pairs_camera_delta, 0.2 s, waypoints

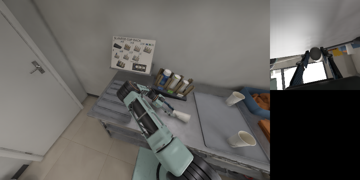R 318 188 760, 77 63 -1, 52 -62 58, 47. Base. Head 17 47. Camera 1570, 0 -68 -73

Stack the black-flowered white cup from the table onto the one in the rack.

position x=+10 y=-32 z=-17 rotation rx=+5.3 ry=+0.6 rz=+4.4 grip=-2 | base forward=-1 left=+0 turn_left=+0.0 | head pan=-0.3 tilt=+0.0
